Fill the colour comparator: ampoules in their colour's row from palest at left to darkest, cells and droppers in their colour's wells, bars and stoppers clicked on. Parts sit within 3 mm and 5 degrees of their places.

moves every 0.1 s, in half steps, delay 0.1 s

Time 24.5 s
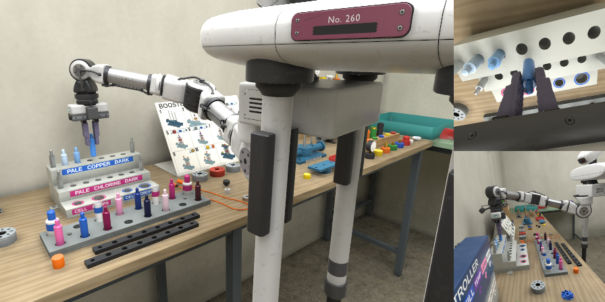C516 R392570510501600499578500563017e479531502

R486514508
hold
hold
hold
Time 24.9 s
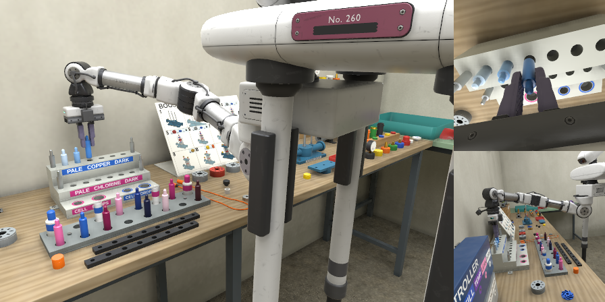C516 R390572511500600500578499563017e478532501

R501508501499500499500
R503516503
R503524503
R501526501
R500530500
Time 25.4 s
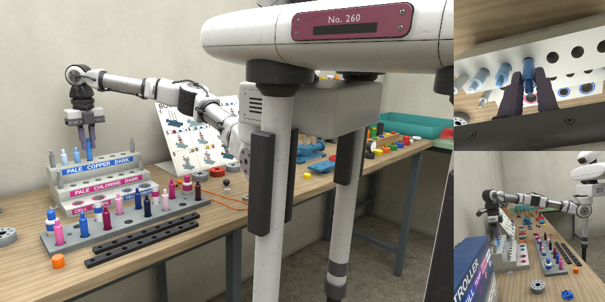C516 R390575512501600500578499563017e478534502

R500532500
R500522500
hold
hold
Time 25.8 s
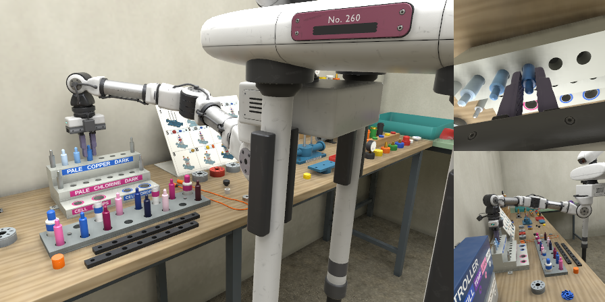C516 R390580512501600500578499563017e479536503

R500500500500500500510
R500500500500500500509
hold
hold
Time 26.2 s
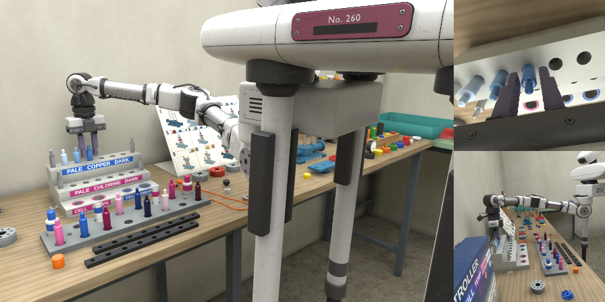C516 R390580512501600500578499563027e479536503

R500496500
R500472500
R500444497
R503416486
R510412470500500500508
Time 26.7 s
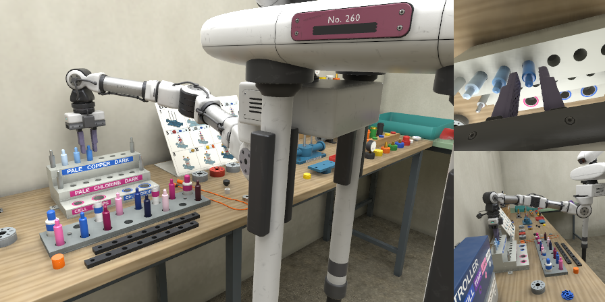C516 R390573511501600500578500562026e478531501

R519438439
R529478413
R533514397
R533530397
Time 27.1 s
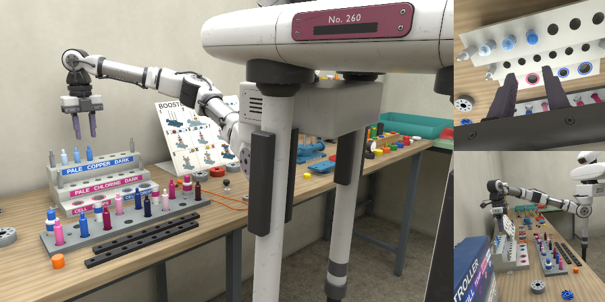C516 R395563498501600500578499563034e483527502

R533538397
R533538397e514502509
R535540396e507500504
R535538396
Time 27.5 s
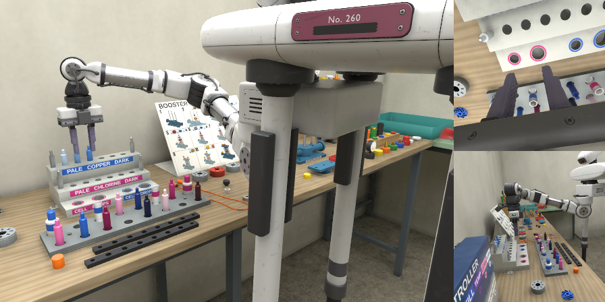C516 R401570477500600500578499562034e486527504

R533538397
R533538397
R533538397
R533536397
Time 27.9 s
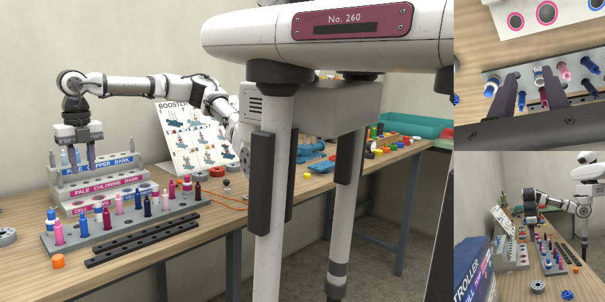C516 R408578457500600500578499563034e484528504

R533536400
R530534405
R525528422
R517520444
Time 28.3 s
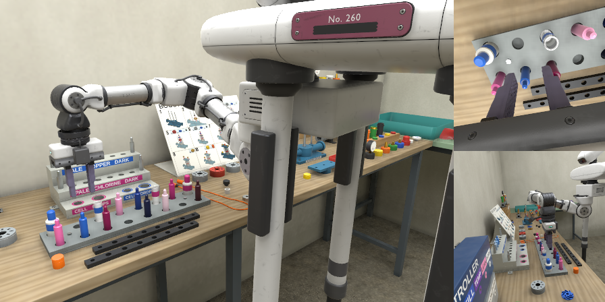C516 R414585437500600500578500563034e478528500

R512512469
hold
hold
hold
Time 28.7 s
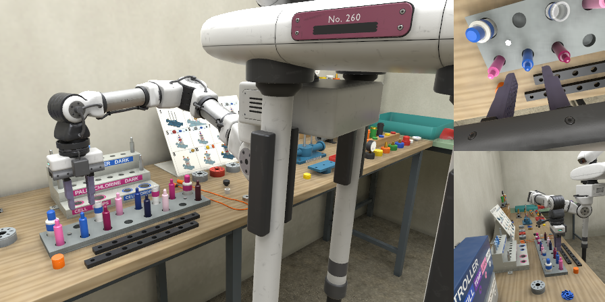C516 R416587431500600500578500563034e476528499

R497518500
R497536500500498500500
R499548499
R500548500
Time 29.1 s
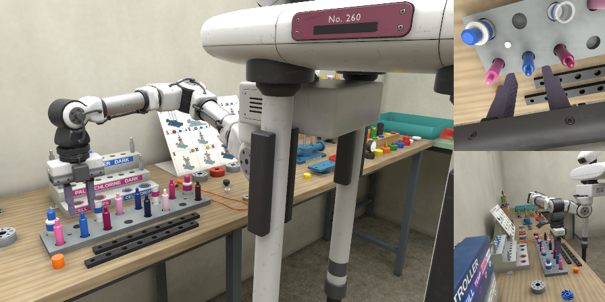C516 R416593431501600500577499563034e475531499

R500544500
R500536500
R500520500
hold
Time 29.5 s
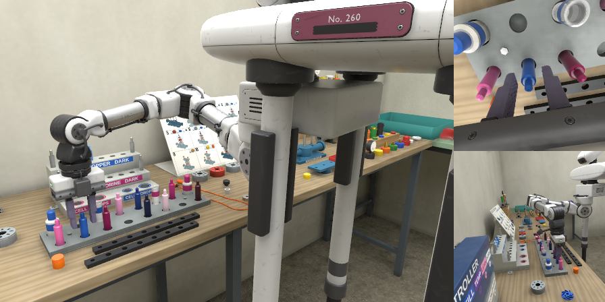C516 R416600431501600500577500563034e474535500

hold
R500500500500500500480
hold
hold
hold
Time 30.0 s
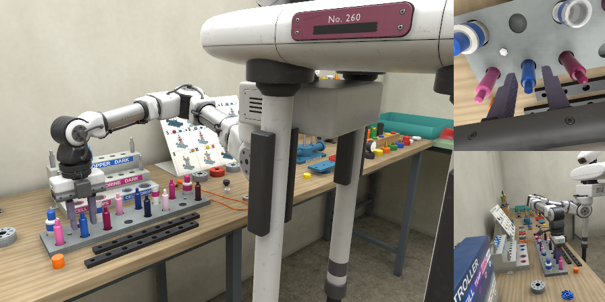C516 R416600431501600500577500563020e474535500

hold
hold
R500500500500500500496
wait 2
R500472500
R499442504
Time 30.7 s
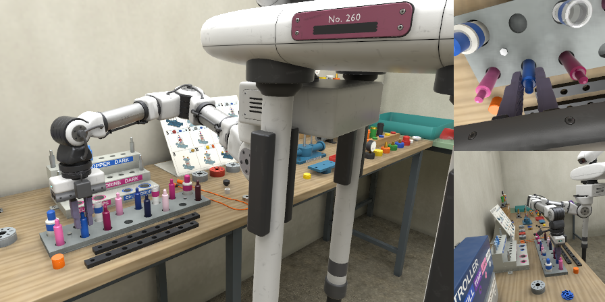C516 R416599431501600500577500563017e474534500

R496416521
R493410541
R485422568
R480444588
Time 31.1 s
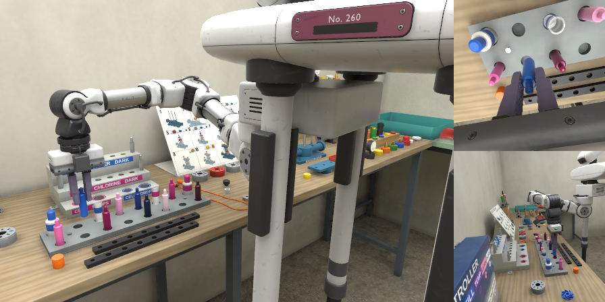C516 R414582439500600500577500563017e480527501

R478466603
R477476607
R477480610
R477482610
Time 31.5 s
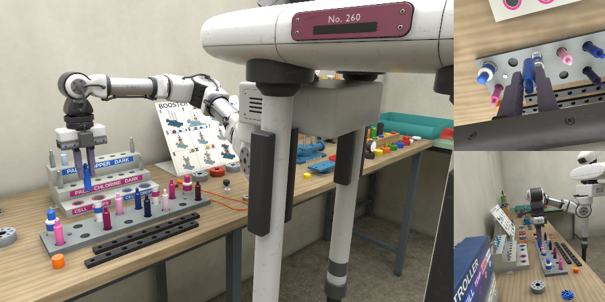C516 R410576460501600499577500563017e487528505

R477482610
R475482609
R477480610
R477480610
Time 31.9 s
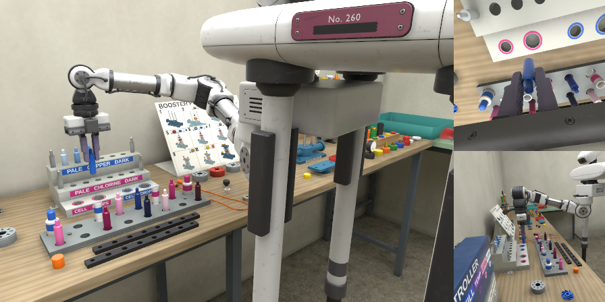C516 R405572482501600499577500563017e490529507

R477480610
R475482609
R475484609501502501500
R475490606
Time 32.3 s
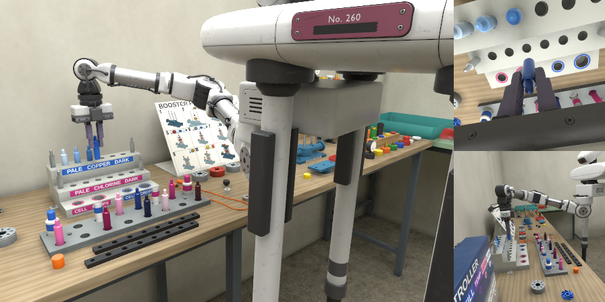C516 R401568504501600499578500563017e488530507

R481506586
R485522559
R493526530
R496518510
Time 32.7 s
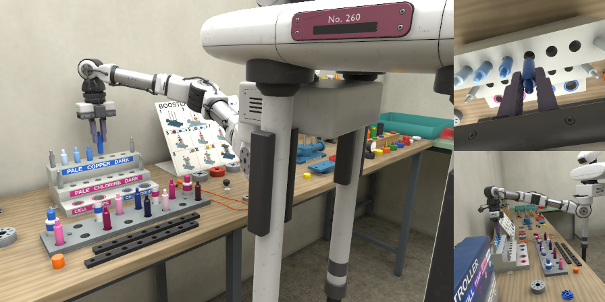C516 R398571518501600499578500562017e485532506

hold
hold
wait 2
R501508499
R503516497
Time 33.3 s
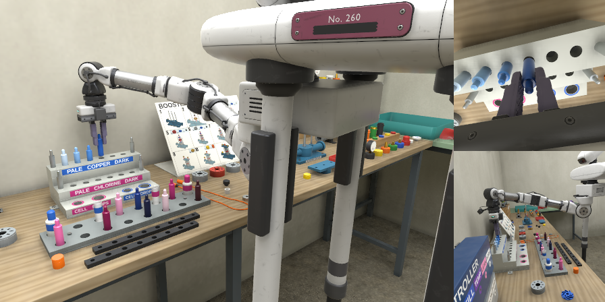C516 R398572518500600500578500563017e485532506

R503522497
R501524499
R500530500
R500530500
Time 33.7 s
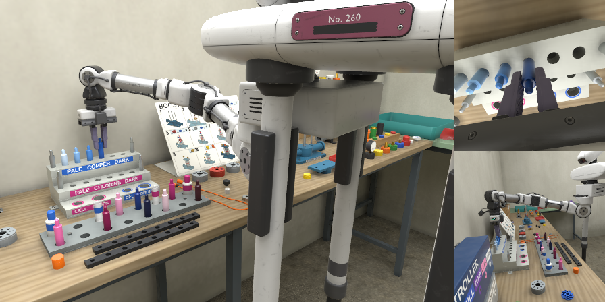C516 R398577517500600500578500562017e486535507

R500520500
hold
hold
hold
